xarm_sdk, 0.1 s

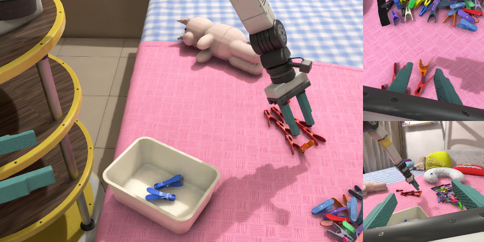R 516 -14 880, 23 97 -7, 95 -21 22, 110. L 613 645 599, 53 8 -84, -16 -97 -19, 44. Camera 952 -124 1298, -55 51 -66, 68 73 0
right.set_servo_cartesian([515.8, -13.6, 880.4, 108.4, -76.8, 148.9])
right.set_gripper_position(850)
left.set_servo_cartesian([613.0, 645.3, 599.2, -167.1, -30.3, -15.7])
left.set_gripper_position(338)

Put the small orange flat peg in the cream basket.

right.set_servo_cartesian([515.8, -13.5, 880.4, 108.1, -76.8, 149.2])
left.set_servo_cartesian([614.6, 645.3, 596.4, -166.8, -30.2, -16.2])
